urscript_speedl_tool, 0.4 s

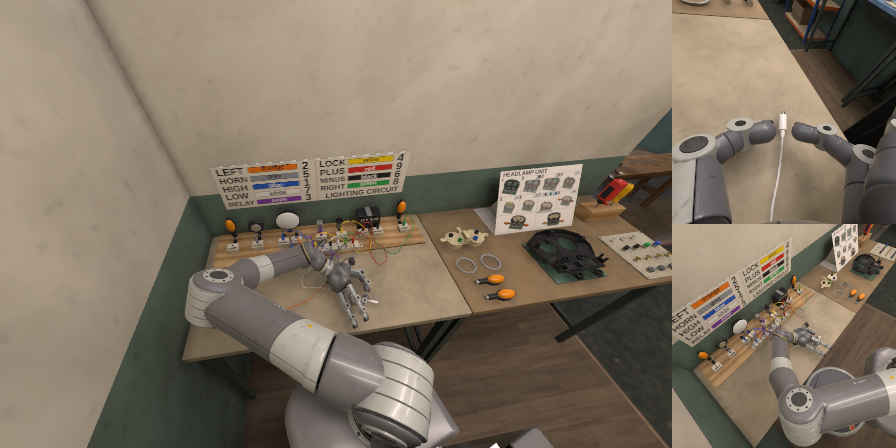R 120 845 469, 82 49 -29, -24 -16 -96, 16, tips 0 -21 158, 30 123 158, 0 19 160, -30 125 157. Base. Camera 889, 0 71 71, 100 0 0

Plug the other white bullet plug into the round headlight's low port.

speedl(in_tool([-0.020, 0.005, 0.053, 0.00, 0.00, 0.00]), a=5)
rq_move(229)
set_thumb([0.000, 0.000, 0.000])
set_index([0.000, 0.000, 0.000])
set_middle([0.000, 0.000, 0.000])
set_ring([0.000, 0.000, 0.000])
set_base([0.000, 0.000, 0.000])
